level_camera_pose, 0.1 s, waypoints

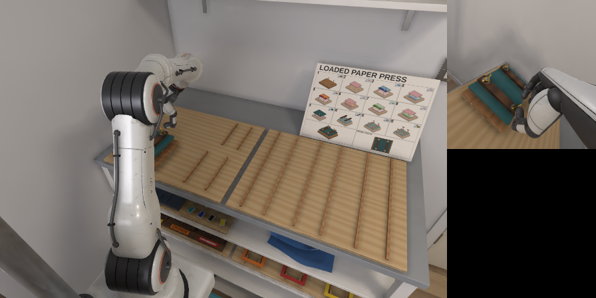R -281 634 877, -4 100 2, -97 -4 24, 14, tips 24 42 154, 24 92 157, 9 62 105, -14 57 94, -30 55 84. Base. Camera 742, -3 66 75, 100 5 0
R430659469496600502403496524014t500500500i500500500m500500500r500500500l500500500 B500500500

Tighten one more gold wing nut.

R430665469497600501403497524014r500500499l501500500 B500500499
